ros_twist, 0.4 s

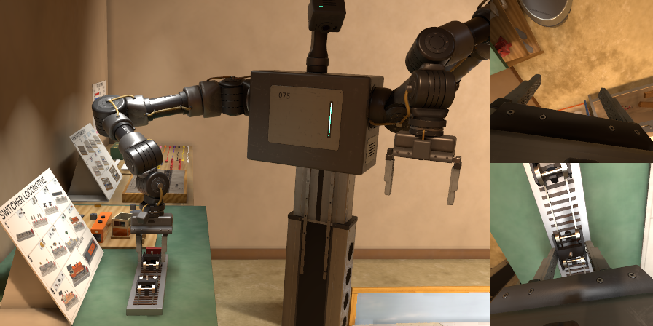R 413 -317 48, 7 4 -100, 55 -84 0, 53. L 440 367 349, 0 0 -100, 0 100 0, 110. Base. Camera 1477 489 605, -88 -44 -21, -45 89 4

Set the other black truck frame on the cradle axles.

right_twist: {linear: {x: 0.001, y: 0.000, z: -0.013}, angular: {x: 0.00, y: 0.00, z: 0.00}}
right_gripper: {position: 0.041}
left_twist: {linear: {x: 0.000, y: 0.000, z: 0.000}, angular: {x: 0.00, y: 0.00, z: 0.00}}
left_gripper: {position: 0.110}
cmd_vel: {linear: {x: 0.000, y: 0.000}, angular: {z: 0.000}}
